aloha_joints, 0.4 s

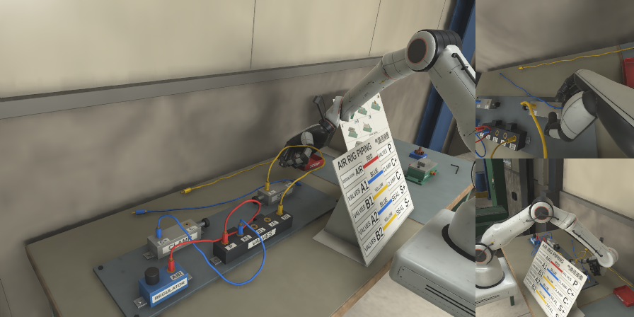R joints 26 49 84 30 74 -44, 662 -54 110, -32 80 -51, 85 -1 -53, 17, tips 24 39 155, 24 94 157, 9 61 105, -14 57 94, -30 56 84. Torso joints 578. Base. Camera 2 839 627, 66 -63 -42, -67 -74 5
[0.449, 0.848, 1.460, 0.517, 1.287, -0.776, 0.12, 0.024, 0.039, 0.155, 0.024, 0.094, 0.157, 0.009, 0.061, 0.105, -0.014, 0.057, 0.094, -0.030, 0.056, 0.084, 0.578, 0.000, 0.000, 0.000]

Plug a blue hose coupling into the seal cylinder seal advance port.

[0.449, 0.904, 1.340, 0.332, 1.445, -0.457, 0.12, 0.024, 0.040, 0.155, 0.024, 0.094, 0.157, 0.009, 0.061, 0.105, -0.014, 0.057, 0.094, -0.030, 0.056, 0.085, 0.578, 0.000, 0.000, 0.000]
